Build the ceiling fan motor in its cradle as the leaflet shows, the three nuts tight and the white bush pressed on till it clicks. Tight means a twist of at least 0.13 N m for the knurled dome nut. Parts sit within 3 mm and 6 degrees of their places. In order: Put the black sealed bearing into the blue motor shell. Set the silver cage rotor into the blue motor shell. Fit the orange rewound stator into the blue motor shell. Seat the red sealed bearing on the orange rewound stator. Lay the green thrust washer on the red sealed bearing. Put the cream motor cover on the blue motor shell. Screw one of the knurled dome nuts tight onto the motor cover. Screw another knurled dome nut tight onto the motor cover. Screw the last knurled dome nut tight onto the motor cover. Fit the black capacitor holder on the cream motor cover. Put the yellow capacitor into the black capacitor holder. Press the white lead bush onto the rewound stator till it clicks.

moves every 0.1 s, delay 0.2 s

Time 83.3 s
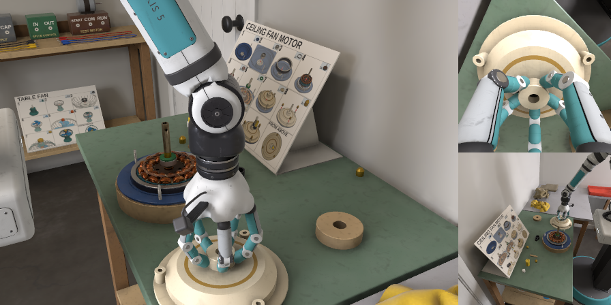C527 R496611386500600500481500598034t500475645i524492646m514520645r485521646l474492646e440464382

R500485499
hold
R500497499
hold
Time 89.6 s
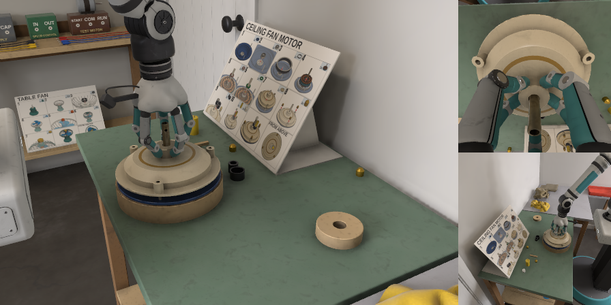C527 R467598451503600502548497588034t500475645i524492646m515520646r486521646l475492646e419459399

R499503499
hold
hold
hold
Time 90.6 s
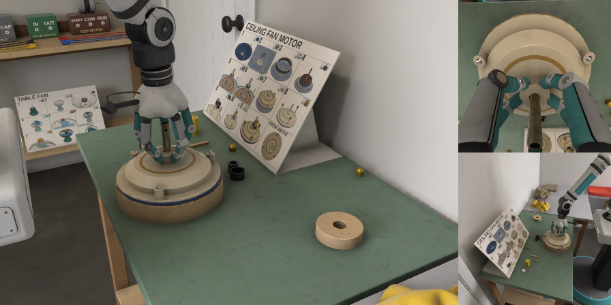C527 R467599450503600502548496588034t500476645i523493646m515520646r486521646l476492645e421459400

hold
Rm499500500
Rt500501500
Ri501500500m500501500l501500499
Rt500496500i504499500m502504500r498503500l497498499
R500498499t500491500i508497500m505508500r495507500l492497499
R500496499t500486500i510496500m507509500r492510500l488495500
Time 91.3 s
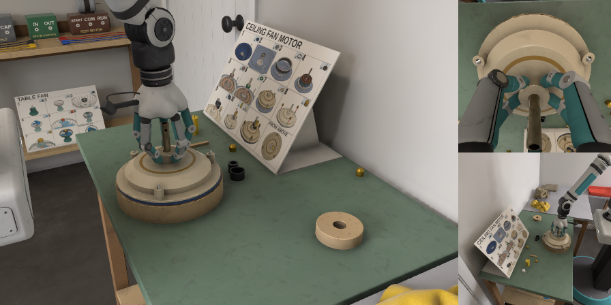C527 R467600451503600502548497588037t500474646i526492647m516521646r484523647l473492647e421459401

R500495499i510496500m507509501
R500495499l494498501
R500494499
hold
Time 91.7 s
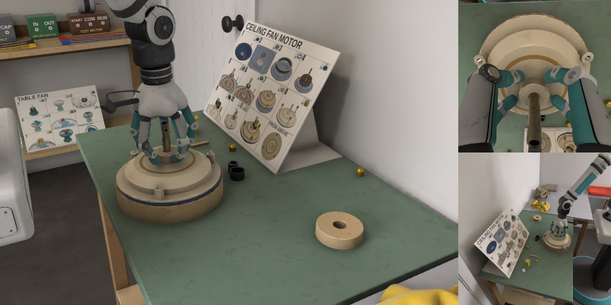C527 R467599451503600502548497588060t500461646i535489647m522530646r478531647l464488646e420459400

Ri501500500
hold
hold
R499484499
R500468498500500501500
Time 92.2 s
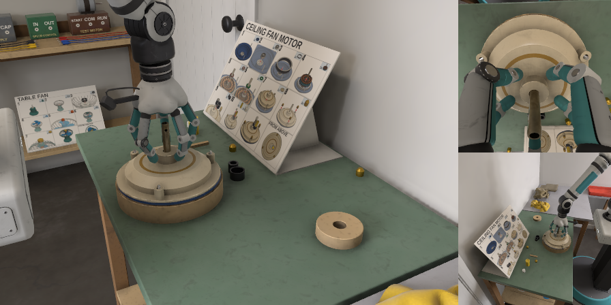C527 R467598451503600502548497588065t500459646i539487647m524533647r476533647l461487647e420459399

R500459498499500502500
R500459498
R500466499499500502500
R500477499
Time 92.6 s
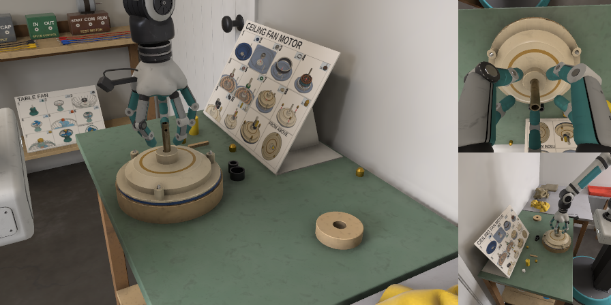C527 R467587450502600501548498588065t500459646i539487647m524533647r476533647l461487647e414457393

R500488499
hold
hold
hold
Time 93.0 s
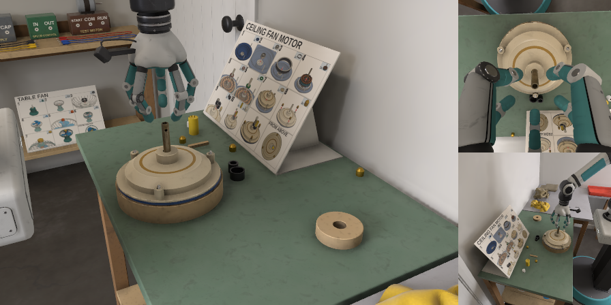C527 R467576450500600500548499588065t500459646i539487647m524533647r476533647l461487647e410455388

R517500497500497500500t500502501i496501500m497496500r502497500l504501500
R535500495501494499500t500506501i493502500m495494500r504494500l507502500
R548500494501493498500t500509500i490503500m494491500r506492500l510503500
R553500494501492498500t500511500i489504500m493491500r506491500l511504500
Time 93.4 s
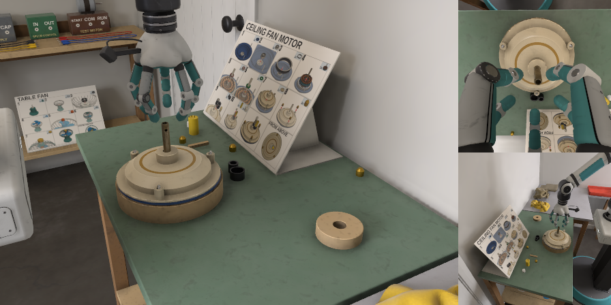C527 R470576450500600500546500589064t500460646i538487647m524533647r477533647l462488647e411456389

R555501494500491498500t500511500i489504500m493490500r507490500l511504500
R556503495500490497500i495502500m496495500r504494500l505502500
R556505498501490497500t500505500i494502500m497495500r503496500l506502500
R555508501501491497500t500503499i495501498m497496498r502497498l505501498
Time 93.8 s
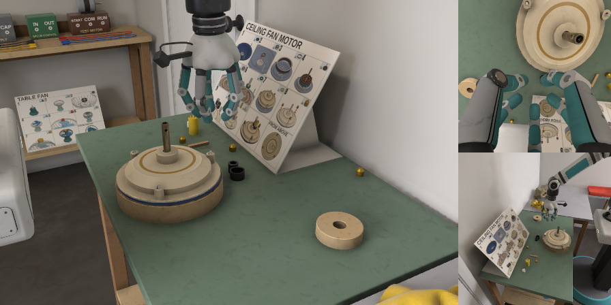C527 R495577448502600502533498594037t500473647i526492647m515521647r484522647l475492647e423459395

R554510504500491497500t500509496i487504494m492488493r507490494l513504494
R553512506500491497500t500501499i499500499m499499499r500499499l501500499
R552513508501491497500t500504498i494502497m496495497r504495498l506502497
R552514509501491497500t500506497i491503496m494493496r506492496l509503496
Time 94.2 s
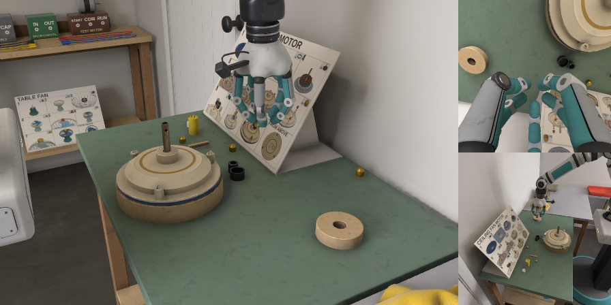C527 R517580449504600503521497598026t500478646i519494645m512516645r487517645l481494645e439466402

R551516511501490496500t500510495i487504493m492489493r508489493l513504493
R551518513500490496500t500507497i491503495m494492495r506492495l509503495
R548521517500491497500t500492505i511497506m507509506r494508506l489497506
R545524520500491498500t500491505m508510506r494509506
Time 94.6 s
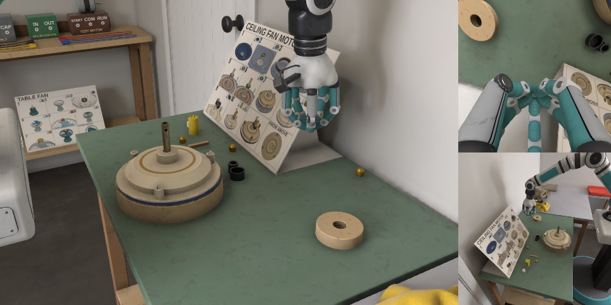C527 R543588454508600504505495600007t500486642i510496641m505508641r493509641l491496640e455479408

R539525522500491498500m507509505
R534525522500492499500
R527521519500494499500
R519516514500495499500
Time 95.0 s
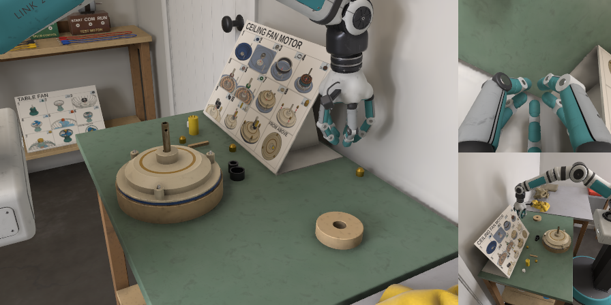C527 R562599463509600504491496600026t500478646i520493647m512517646r488517646l480494646e469499415

R510508508
hold
hold
hold
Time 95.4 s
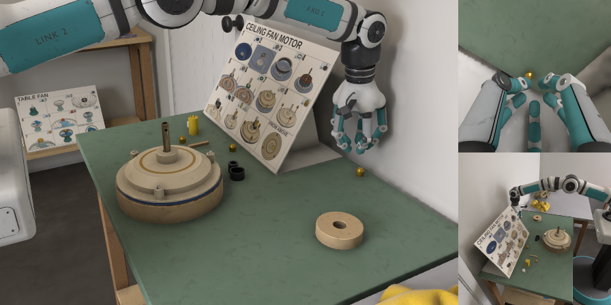C527 R569605469508600504485497599028t500478647i521493647m513517647r487518647l479493647e476517419

R503513498500500499500
R507527496
R507532495501500499500
R505526497
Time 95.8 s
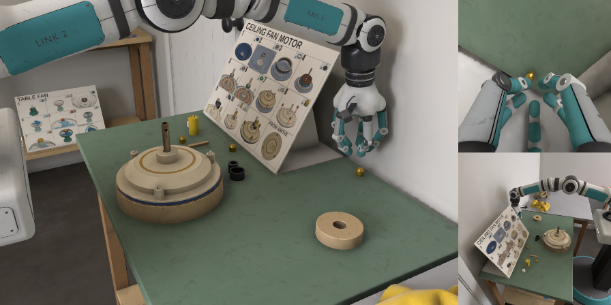C527 R570609468509599504485497599028t500478647i521493647m513517647r487518647l479493647e476519419

R502520498
R501514499
R500507499
hold
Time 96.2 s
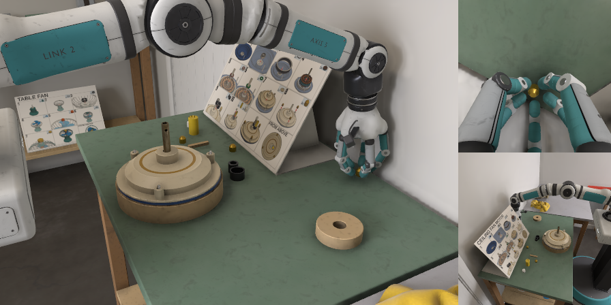C527 R572620468510599505485496599028t500478647i521493647m513517647r487518647l479493647e479528419

hold
Rt500504500i497501500m498497500r502497500l504501500
Rt500505500i495502500m497496500r503496500l505502500
Rt500505500r503496500l505502500
Rt500505500i495502500m497496500r503496500l506502500
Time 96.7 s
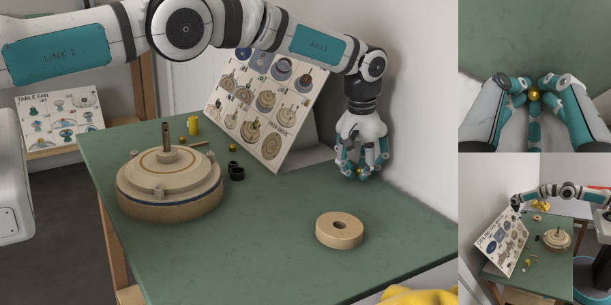C527 R572621468510599505485496599028t500478647i520493647m513517647r487518647l479493647e479530419

Rt500505500i496501500m497496500r503496500l506502500
R499499499t500505500i496501500m497496500r503496500l506502499
Rt500501500i495502500m499500500r500499500l501500499
Rt500504498i496501498m496495497r503495497l507502497
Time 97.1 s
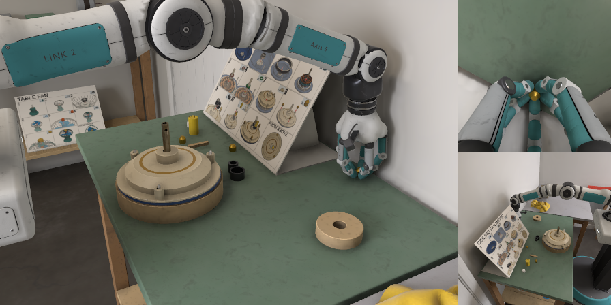C527 R572621468510599505485496599016t500485647i514495647m510513647r490513647l485495648e479530419

Rt500507496i492503495m494492494r506491494l511504494
Rt500509495i490503493m493489493r508489493l514505492
Rt500506496i493502495m495493495r505493495l510504494
Rt500505497i494502496l509504495
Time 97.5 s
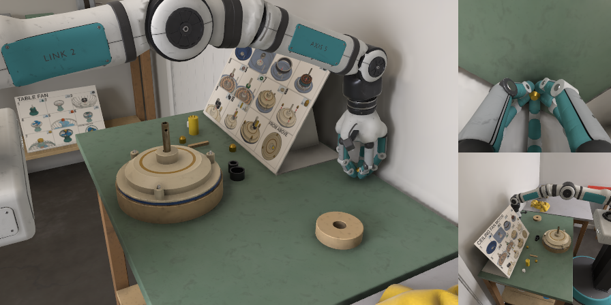C527 R572621468510599505485496599014t500486647i513496647m509512647r491512647l486495648e479530419

hold
hold
R499494499
R498489499
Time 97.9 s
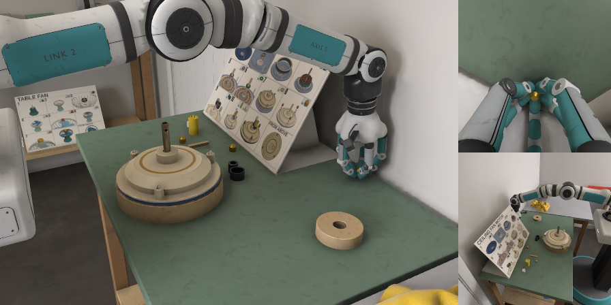C527 R572621468510599505485496599013t500486646i513496646m509512647r491512647l487495647e479530419

R497483498
R497481497
R498486498
hold
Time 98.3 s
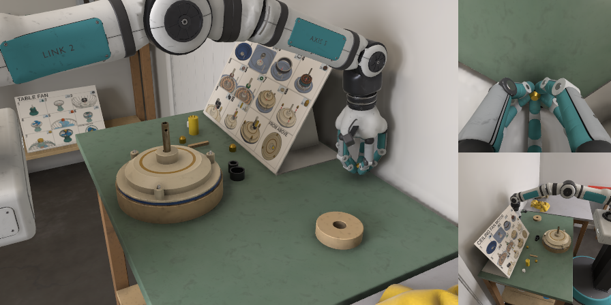C527 R572617468510599505485496599013t500486646i513496646m509512647r491512647l487495647e478526419

hold
hold
R486495493499490500500
R473490486498481501500
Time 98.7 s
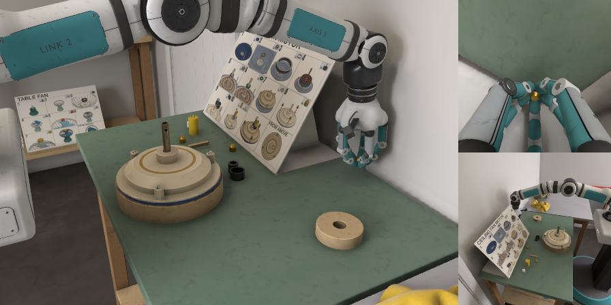C527 R572614468510599505485496599013t500486646i513496646m509512647r491512647l487495647e478524419

R463485483498475501500t500506497i492502496m493493495l509505495
R457485482498472502500i491502495m493492495r506492495l510505494
R453484482498469502500t500507496i490502494m492491494r506491494l511506493
R449483483498466502500
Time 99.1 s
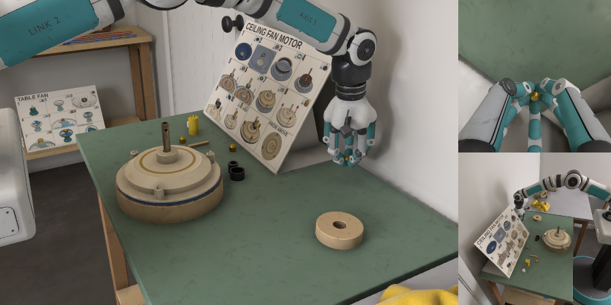C527 R562611463508600505462498592013t500486646i513496646m509512647r491512647l487495647e473508416

R446482485498464502500
R445481489499464503500
R445480492499464503500
R445480494500464502500
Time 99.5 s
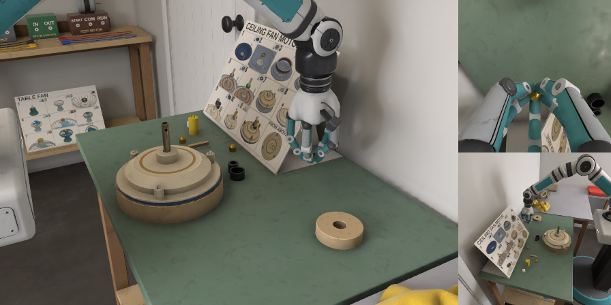C527 R543605457504600506426499568013t500486646i513496646m509512647r492512646l487496647e461487411

R445481496500464502500
R445481497501464503500
R446485503501464503500
R449492512502463501500
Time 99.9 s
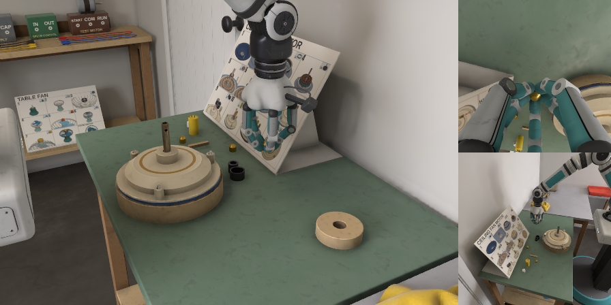C527 R516596453499600506401498513013t500486646i513496646m509512647r492512646l487496647e447472407

R457499519501467500500
R472502516500478500500
R488501508500491500500
Rt500506497i493502496m493492494r505491495l510504494
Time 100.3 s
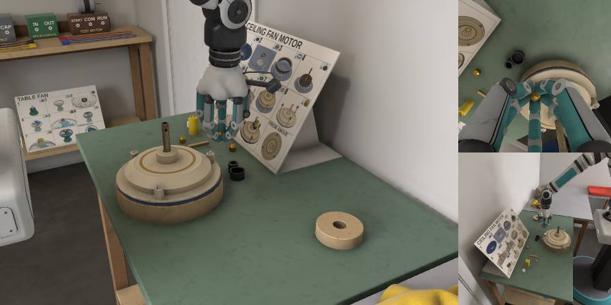C527 R496592456495600506406497465013t500486646i513496646m509512647r492512646l487496647e435466405

R500499499t500505497i494502497m493494495r504493496l508504495
hold
Rt500505498
R499503500501501500500m494493496
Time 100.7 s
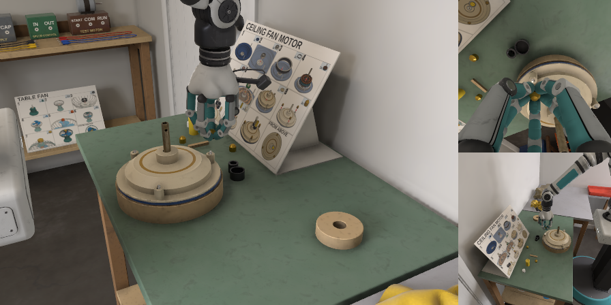C527 R491593460494600505412497453013t500486646i513496646m509512647r492512647l487496647e434465406

R497512502501504501500
R496517503501506501500
R497516503501505500500
R498510501
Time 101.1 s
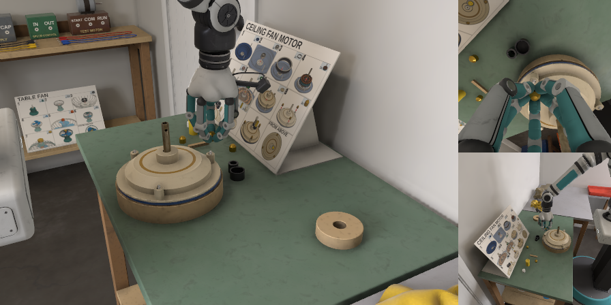C527 R491594460494600505411497454013t500486647i513496646m509512647r491512647l487496647e435466407

R499504499
hold
hold
hold
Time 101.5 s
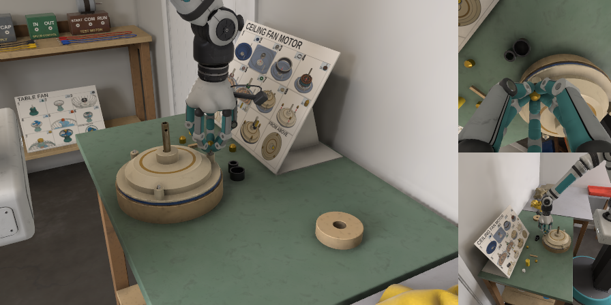C527 R490601462494600506409497459013t500486647i513496646m509512647r491512647l487496647e437468409

R499501499
R499502499
R499502499
R500502499500504500500t500506497i493501497m493493495
R499501499500522500500
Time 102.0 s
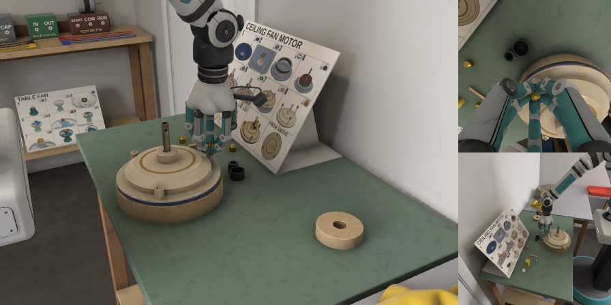C527 R489601462494600506409497459013t500486647i513496646m509512647r491512647l487496647e437468410

R499500499500540500500t500506496i492502496m492492494r504491495l509505495
R499500499500547500500t500507496i491503495m491491493r505490495l510505494
R499500499500547500500i490503495m491490493l511505494
R499500499500546500500m491491493r505490494
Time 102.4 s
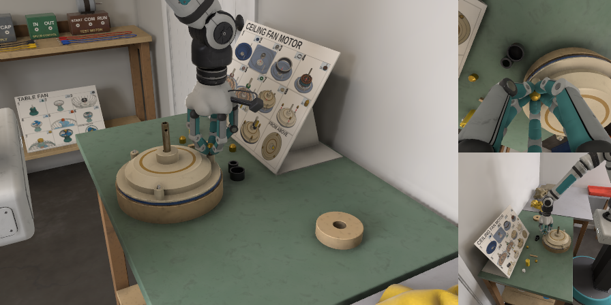C527 R490602461496600508401497489013t500486647i513495646m509512647r492512646l487496647e437468409

R499500499500546500500
R499500499500545500500
R499500499500545500500
R499500499500545500500
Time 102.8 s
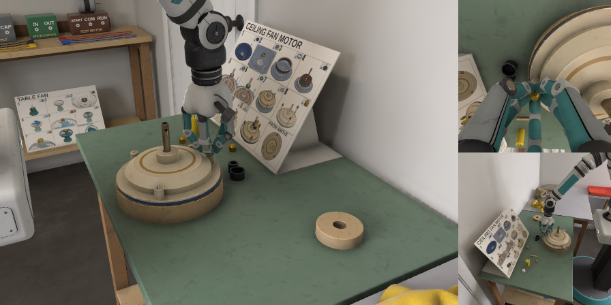C527 R489602461502600508417497556013t500486646i513496646m509512647r492512646l487496647e435467409

R499500499500545500500
R499500499500545500500
R499500499500545500500
R499500499500545500500
